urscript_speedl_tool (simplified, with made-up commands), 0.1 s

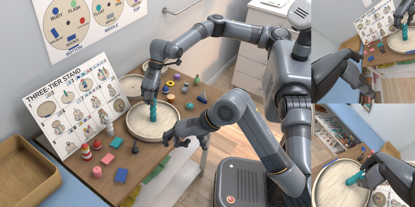R -12 821 919, 1 100 1, -44 1 -90, 26, tips 17 26 123, 26 69 124, 6 67 125, -13 40 66. L 95 705 576, 0 100 0, 98 0 -21, 96, tips 17 13 122, 29 -106 123, 6 -107 125, -13 -40 67. Base. Camera 970, 0 68 74, 100 0 0

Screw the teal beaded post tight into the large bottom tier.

right: speedl(in_tool([0.003, 0.004, 0.002, -0.03, 0.00, -0.46]), a=5)
right: rq_move(199)
right: set_thumb([0.001, 0.015, 0.000])
right: set_index([0.000, 0.000, 0.000])
right: set_middle([0.000, 0.000, 0.000])
right: set_ring([0.001, -0.002, 0.012])
left: speedl(in_tool([0.000, 0.000, 0.000, 0.00, 0.00, 0.00]), a=5)
left: rq_move(0)
left: set_thumb([0.000, 0.000, 0.000])
left: set_index([0.000, 0.000, 0.000])
left: set_middle([0.000, 0.000, 0.000])
left: set_ring([0.000, 0.000, 0.000])
set_base([0.000, 0.000, 0.00])
